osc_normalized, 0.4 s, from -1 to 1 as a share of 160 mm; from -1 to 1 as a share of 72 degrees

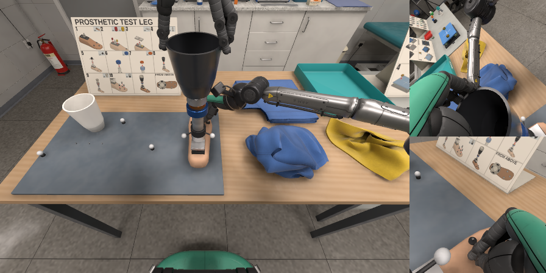R 544 17 859, -21 42 -88, 87 49 2, 0, tips 9 51 121, 18 48 125, 6 44 70, -9 40 62, -21 40 56. L 451 19 1150, 0 0 -100, 10 100 0, 93, tips 15 7 124, 21 -104 125, 4 -99 126, -12 -96 121, -28 -97 106. Base. Head 0 42. Camera 146 0 1268, 64 0 -77, 0 -100 0

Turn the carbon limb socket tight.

[0.000, 0.000, 0.000, 0.000, 0.000, 0.000, 1.00, 0.000, 0.030, -0.012, 0.004, -0.029, -0.009, 0.000, -0.003, 0.008, 0.000, -0.001, 0.010, -0.001, -0.001, 0.010, -0.002, -0.004, -0.002, 0.000, -0.003, 0.108, -1.00, 0.001, 0.049, -0.009, -0.005, -0.052, -0.014, 0.000, -0.034, -0.001, 0.000, -0.021, 0.000, 0.000, -0.013, -0.007, 0.000, 0.000, 0.000, 0.000, 0.000]
